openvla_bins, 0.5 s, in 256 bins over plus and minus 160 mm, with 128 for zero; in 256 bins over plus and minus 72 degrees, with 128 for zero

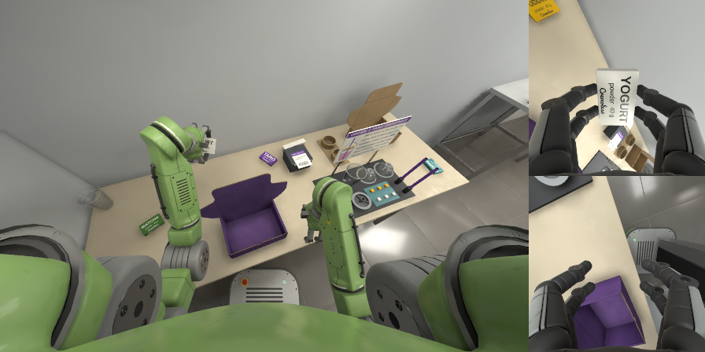R 168 185 649, 0 54 84, 0 84 -54, 70, tips 18 -43 147, 18 43 147, -18 43 147, -18 -43 147. L -219 -111 621, -5 -14 99, 16 -98 -13, 50, tips 18 33 146, 18 -33 146, -18 -33 146, -18 33 146. Base. Head 0 57. Camera 787, 0 -54 -84

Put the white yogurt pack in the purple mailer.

128 128 128 128 128 128 142 128 128 128 128 128 128 128 128 128 128 128 128 179 144 57 152 128 121 70 128 128 128 128 128 128 128 128 128 128 128 128 128 128 128 128 128
